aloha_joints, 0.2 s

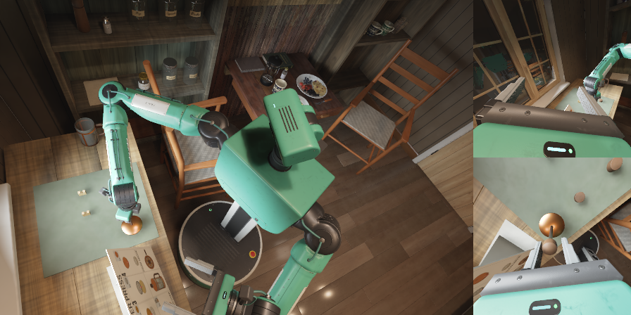R joints 67 68 -91 127 68 -77 -63, 422 -305 189, 2 1 -100, -82 -57 -2, 40. L joints 43 14 -10 134 -111 77 -22, 489 47 615, 40 -91 -7, -85 -34 -40, 110. Torso joints 753. Base. Camera 565 76 1311, -52 -22 -83, -67 70 24
[0.742, 0.238, -0.169, 2.332, -1.940, 1.342, -0.387, 1.00, 1.165, 1.180, -1.589, 2.213, 1.189, -1.339, -1.096, 0.36, 0.753, 0.000, 0.000, 0.000]

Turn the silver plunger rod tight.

[0.739, 0.239, -0.169, 2.333, -1.940, 1.341, -0.389, 1.00, 1.209, 1.179, -1.641, 2.211, 1.194, -1.319, -1.536, 0.36, 0.754, 0.000, 0.000, 0.000]
